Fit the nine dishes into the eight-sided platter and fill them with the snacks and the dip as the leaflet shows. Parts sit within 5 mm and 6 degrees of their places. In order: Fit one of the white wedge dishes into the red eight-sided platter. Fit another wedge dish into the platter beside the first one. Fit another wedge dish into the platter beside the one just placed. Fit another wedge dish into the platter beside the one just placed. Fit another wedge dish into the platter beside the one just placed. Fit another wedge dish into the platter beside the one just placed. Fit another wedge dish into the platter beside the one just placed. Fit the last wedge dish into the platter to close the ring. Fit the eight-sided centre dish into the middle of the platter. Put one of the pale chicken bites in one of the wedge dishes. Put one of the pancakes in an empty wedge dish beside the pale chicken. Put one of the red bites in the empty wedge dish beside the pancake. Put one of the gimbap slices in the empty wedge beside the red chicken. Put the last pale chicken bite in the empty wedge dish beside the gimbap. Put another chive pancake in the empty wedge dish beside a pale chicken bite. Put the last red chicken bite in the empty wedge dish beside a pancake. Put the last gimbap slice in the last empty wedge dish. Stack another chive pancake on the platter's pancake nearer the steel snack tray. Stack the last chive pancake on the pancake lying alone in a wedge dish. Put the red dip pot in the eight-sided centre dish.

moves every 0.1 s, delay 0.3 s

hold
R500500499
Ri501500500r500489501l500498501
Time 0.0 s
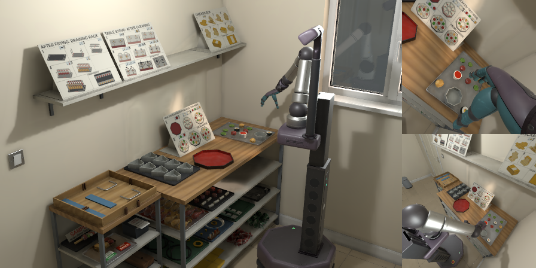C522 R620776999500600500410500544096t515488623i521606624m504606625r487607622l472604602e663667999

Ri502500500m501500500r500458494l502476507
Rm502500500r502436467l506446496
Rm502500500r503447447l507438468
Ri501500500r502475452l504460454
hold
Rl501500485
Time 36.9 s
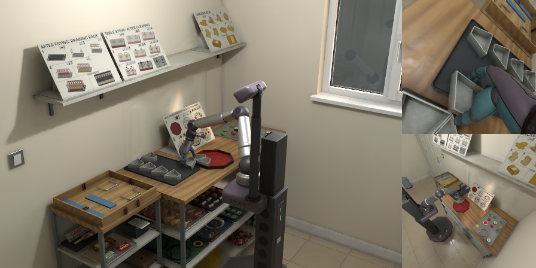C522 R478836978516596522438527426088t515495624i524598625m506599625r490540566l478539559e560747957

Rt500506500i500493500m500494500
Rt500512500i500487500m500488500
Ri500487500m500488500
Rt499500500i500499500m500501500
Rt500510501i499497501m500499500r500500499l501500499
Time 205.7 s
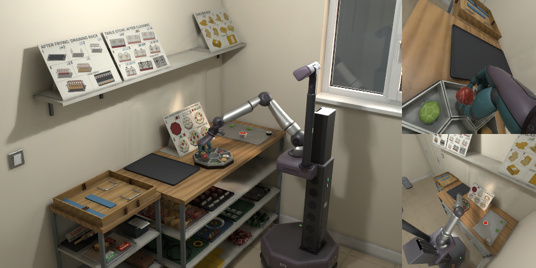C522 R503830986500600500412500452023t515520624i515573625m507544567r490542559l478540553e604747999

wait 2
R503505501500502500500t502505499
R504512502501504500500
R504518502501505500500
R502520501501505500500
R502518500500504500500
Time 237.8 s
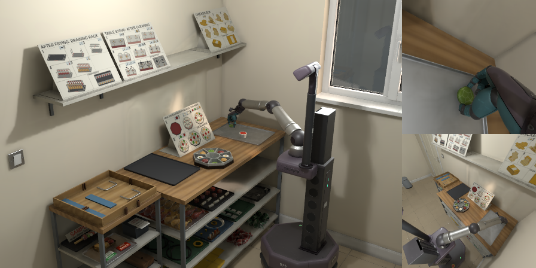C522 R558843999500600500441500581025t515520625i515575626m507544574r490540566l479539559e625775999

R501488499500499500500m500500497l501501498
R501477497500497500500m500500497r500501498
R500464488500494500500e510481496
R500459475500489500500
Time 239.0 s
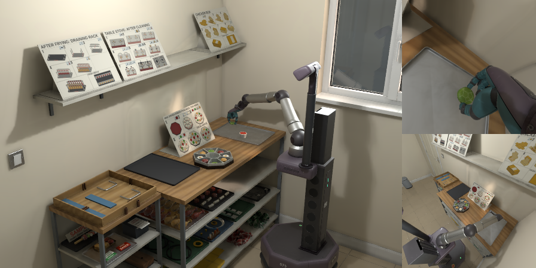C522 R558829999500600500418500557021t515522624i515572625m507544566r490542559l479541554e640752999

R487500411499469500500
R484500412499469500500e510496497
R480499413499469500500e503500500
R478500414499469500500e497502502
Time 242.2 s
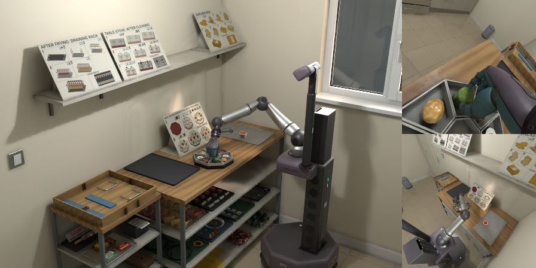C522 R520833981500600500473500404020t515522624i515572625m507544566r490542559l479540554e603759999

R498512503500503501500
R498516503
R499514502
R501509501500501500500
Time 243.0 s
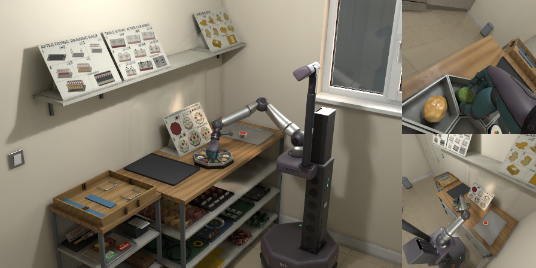C522 R520838982500600500470500405020t515522624i515572625m507544566r490542559l479540554e602761999

hold
R502498500t500503500i500497500
R502497500t500501500i500499500
R502495500t500498500i500502500
R501493500t500496500i500504500
R501486501500501500500e503497501
R502478504500503500500t500497500
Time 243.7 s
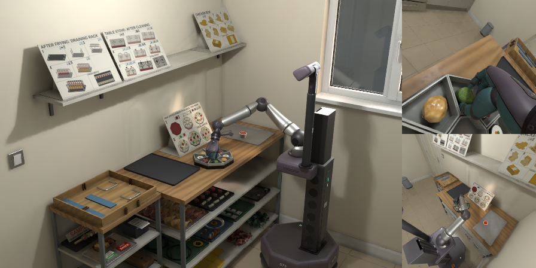C522 R520838982500600500470500405021t515522624i515572625m507544566r490542559l479540554e602761999

R508474517500507500500t500498500m500500504r500499503l500499502
R516475533500511500500t500498500i500501500m500500506r500498503l501498503
R525483552500517500500m500500506r500498504
R530490565500521500500m499500504r500499503l501499503
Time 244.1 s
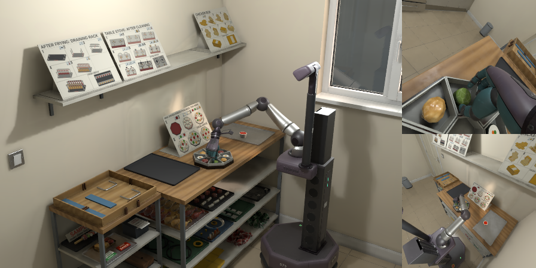C522 R520835982500600500469500405026t515518624i515576625m507544566r490542559l479540554e603760999

R533496572500524500500l500500502
R535499575500526500500r500500502
R535499575500526500500m500500501l500500501
R536500576500526500500r500500502l500500501
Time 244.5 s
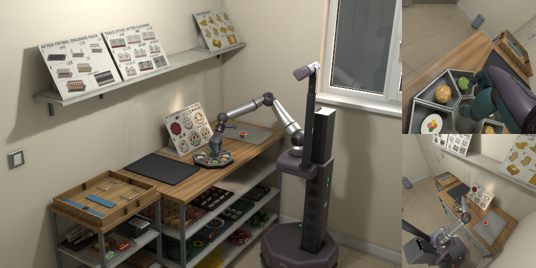C522 R526829996500600500454500411028t515517624i515577625m507543573r490540563l479538557e616752999

R535500576500526500500
R535500576500526500500l500501501
R535499575500526500500
R535499575500526500500
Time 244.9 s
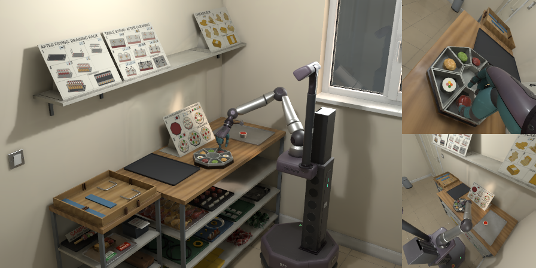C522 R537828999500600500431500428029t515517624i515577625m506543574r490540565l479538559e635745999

R535500575500526500500
R535500576500526500500e533496498
R535500576500526500500e529498498
R535499576500526499500e525498498
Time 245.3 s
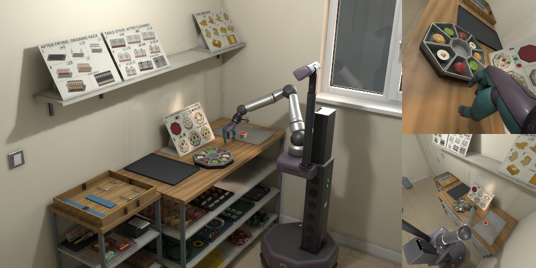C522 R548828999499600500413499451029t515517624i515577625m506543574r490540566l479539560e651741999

R534499575500526499500
R534500573501525499500
R532500569501524500500
R530500563501522500500
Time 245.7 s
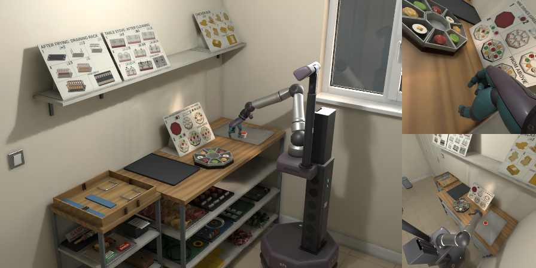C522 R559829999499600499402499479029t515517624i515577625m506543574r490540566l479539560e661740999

R526502555500519500500
R522504546500516500500
R516509534500512500500
R511512522501508500500
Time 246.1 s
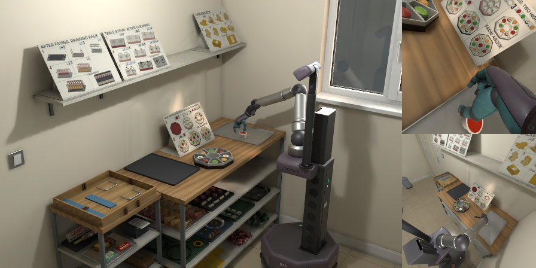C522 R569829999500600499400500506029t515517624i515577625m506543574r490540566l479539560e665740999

R506510512
hold
hold
R500500499
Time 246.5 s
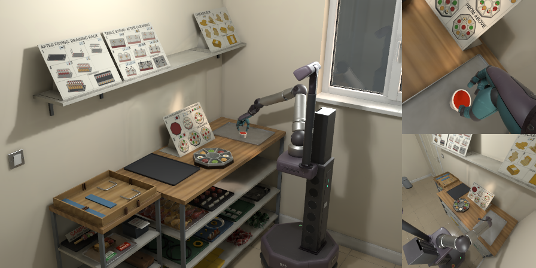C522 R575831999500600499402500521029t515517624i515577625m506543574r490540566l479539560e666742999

hold
hold
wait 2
R500499498
hold
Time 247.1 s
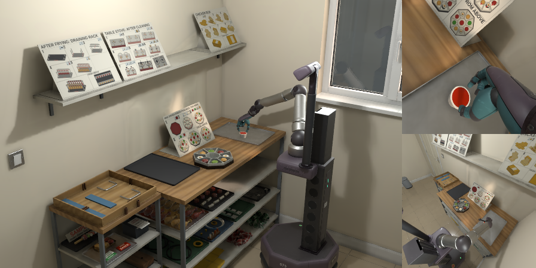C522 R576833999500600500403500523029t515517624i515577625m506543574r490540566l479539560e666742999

hold
hold
hold
Rt500489500i500511500
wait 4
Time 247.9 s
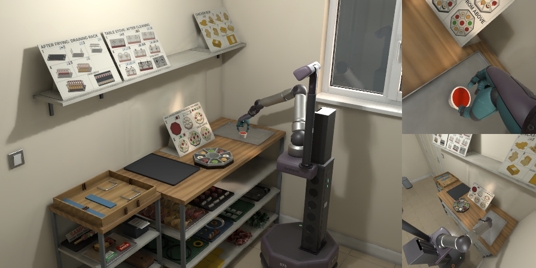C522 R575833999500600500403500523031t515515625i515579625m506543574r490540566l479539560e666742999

hold
R501503498
R502510496
R503516495
R502518496
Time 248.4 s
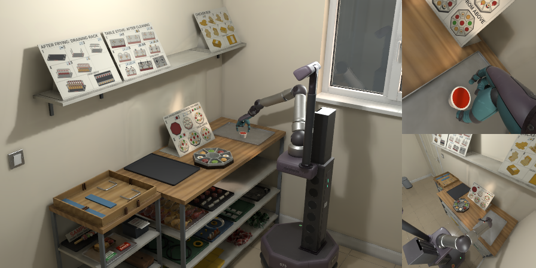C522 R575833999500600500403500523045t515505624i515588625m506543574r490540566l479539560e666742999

R502514498
R501509499
hold
hold
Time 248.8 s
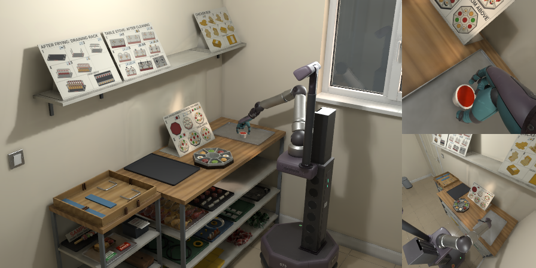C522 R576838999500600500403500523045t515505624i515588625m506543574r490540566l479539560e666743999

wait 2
Rt500505500i500494500
hold
Rt500505500
Rt500504500i500495500
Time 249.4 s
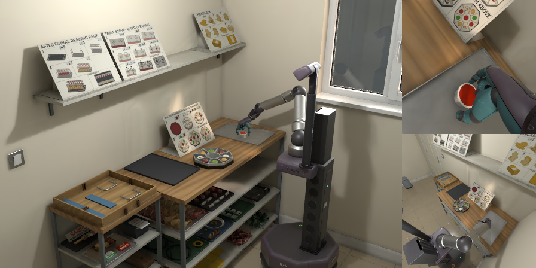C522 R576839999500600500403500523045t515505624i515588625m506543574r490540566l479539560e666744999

Rt500504500i500495500
Ri500495500
Rt500503500i500495500
Rt500502500i500497500
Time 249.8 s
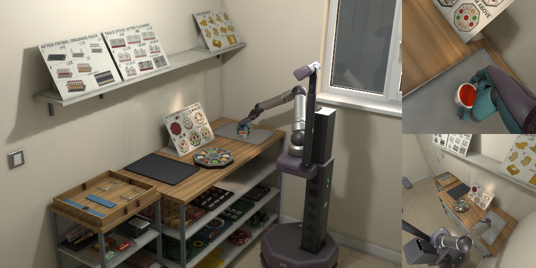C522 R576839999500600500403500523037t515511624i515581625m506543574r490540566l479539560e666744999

Rt501506500i501494500m500500498r500501498l500500498
Rt501510499i501491499m500500497r500500497l501500497
Rm500500497
Rt501511499i501489499m500500497r500500497l501501497
R500493499t500511499m500500497r500500497
R500484499m500500497r500500497l500500498
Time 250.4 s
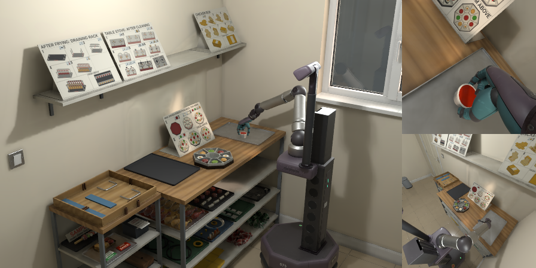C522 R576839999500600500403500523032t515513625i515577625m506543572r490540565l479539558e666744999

R498472495i501489498m500500497r500500497l500500498
R495462489
R487462474t501511499m500500497r500500497l500501498
R476471456
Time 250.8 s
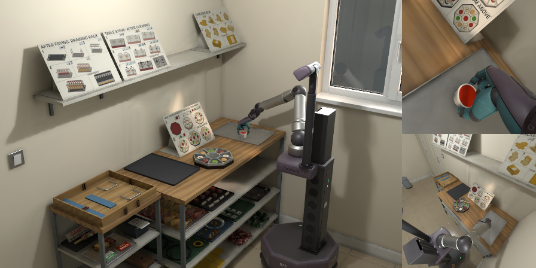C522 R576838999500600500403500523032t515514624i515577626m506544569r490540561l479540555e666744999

R466484440500501499500m500500497r500501498l500501498
R461493431
R460497428
R460499427m500501499r499501499l500501499
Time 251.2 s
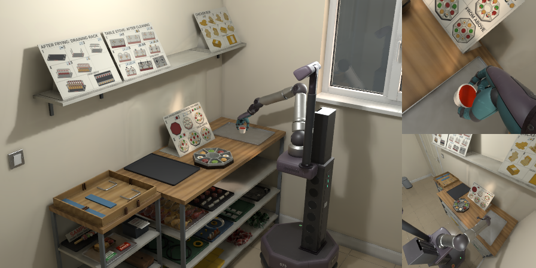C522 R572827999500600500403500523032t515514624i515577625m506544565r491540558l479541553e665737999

R460499427
R460499427500501501500
R460499427r500502499
R460499427
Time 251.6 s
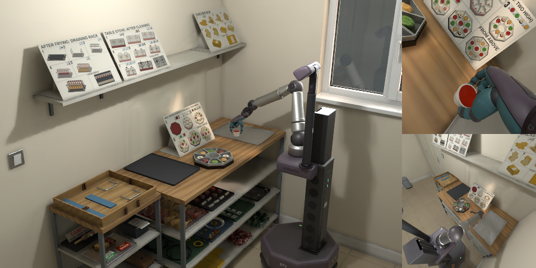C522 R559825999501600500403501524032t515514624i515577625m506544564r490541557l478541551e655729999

R460499427500501500500
R460499428
R460498428500501500500
R460498428
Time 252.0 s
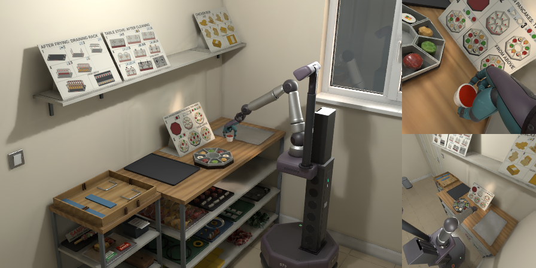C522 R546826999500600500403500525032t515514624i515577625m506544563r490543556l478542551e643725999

R462498430e469504467
R464499435e471506470
R469500442500501500500e474507474
R473501450
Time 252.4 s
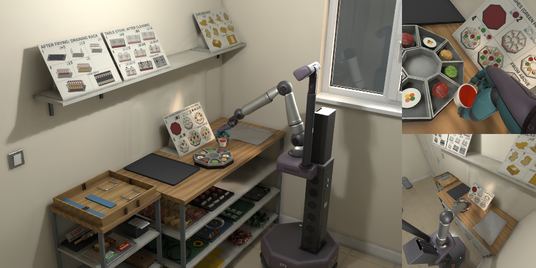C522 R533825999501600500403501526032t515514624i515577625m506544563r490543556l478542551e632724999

R479504460
R485507471
R491508482500500501500
R496506491
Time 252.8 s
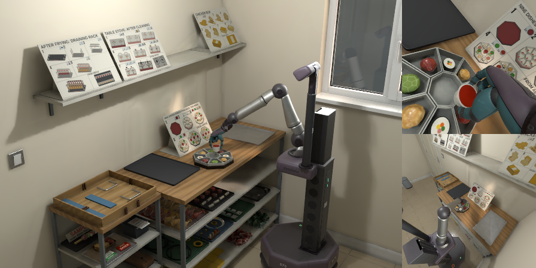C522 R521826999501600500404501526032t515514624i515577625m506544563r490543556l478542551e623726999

hold
R501500499
hold
hold
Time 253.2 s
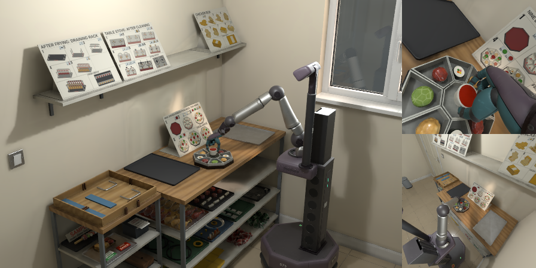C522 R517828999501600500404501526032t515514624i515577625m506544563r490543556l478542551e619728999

hold
hold
R502499501
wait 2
R502498501
hold
